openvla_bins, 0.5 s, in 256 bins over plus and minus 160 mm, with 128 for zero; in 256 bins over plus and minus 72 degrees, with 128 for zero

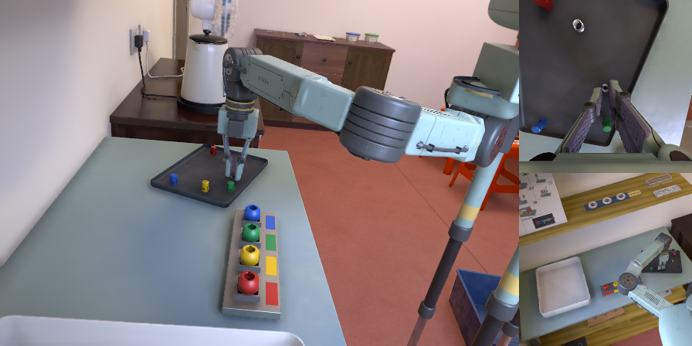R -60 -8 941, -11 89 44, 99 14 -4, 11. Camera 440, 11 -89 -44

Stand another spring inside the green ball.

131 114 117 128 128 128 18
